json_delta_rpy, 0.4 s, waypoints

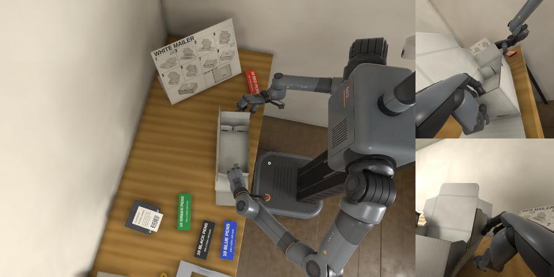R 417 -165 74, 51 66 -55, 73 1 68, 31, tips 17 14 124, 26 78 125, 6 44 75, -13 40 67. L 408 116 37, 12 -39 -92, -44 81 -40, 0, tips 16 -38 106, 24 -53 109, 6 -45 63, -14 -43 55. Base. Camera 487 406 1309, 6 -33 -94, -99 -15 -1

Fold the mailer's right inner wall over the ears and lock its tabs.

{"right": {"position": {"x": 0.1, "y": 48.1, "z": 13.8}, "rotation": {"roll": -8.4, "pitch": 4.5, "yaw": 11.2}, "thumb": {"thumb_x": -0.1, "thumb_y": 0.1, "thumb_z": 0.0}, "index": {"index_x": -0.1, "index_y": -0.3, "index_z": 0.1}, "middle": {"middle_x": 0.0, "middle_y": 0.0, "middle_z": 0.3}, "ring": {"ring_x": -0.2, "ring_y": 0.0, "ring_z": -0.6}}, "left": {"position": {"x": 0.9, "y": 1.0, "z": -12.7}, "rotation": {"roll": -0.2, "pitch": 1.3, "yaw": 0.1}, "thumb": {"thumb_x": 5.9, "thumb_y": -20.2, "thumb_z": -11.4}, "index": {"index_x": -1.9, "index_y": 21.3, "index_z": -16.8}, "middle": {"middle_x": 0.0, "middle_y": -0.2, "middle_z": 0.8}, "ring": {"ring_x": 0.0, "ring_y": 0.0, "ring_z": 0.9}}}
